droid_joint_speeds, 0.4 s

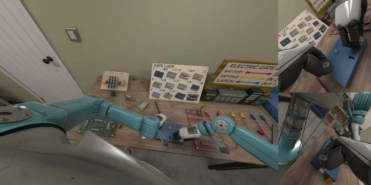R joints 54 41 -80 100 92 -59 -64, 344 -109 55, -1 -1 -100, -35 94 0, 19, tips 15 29 124, 21 63 125, 4 61 125. L joints 44 26 -86 117 3 -83 81, 364 24 56, 5 -6 -100, -99 16 -6, 18, tips 15 -30 124, 21 -64 125, 3 -64 125. Torso joints 425. Base. Camera 104 35 620, 59 30 -75, 45 -89 0

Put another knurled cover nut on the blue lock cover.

[0.00, 0.00, 0.00, -0.01, 0.00, 0.00, -0.01, 0.96, -0.004, -0.039, 0.013, 0.001, 0.025, 0.008, -0.001, 0.013, 0.005, 0.00, 0.00, 0.00, -0.01, 0.00, 0.00, 0.00, 0.96, -0.005, 0.040, 0.015, 0.001, -0.025, 0.008, -0.001, -0.013, 0.007, 0.000, 0.000, 0.000, 0.000]
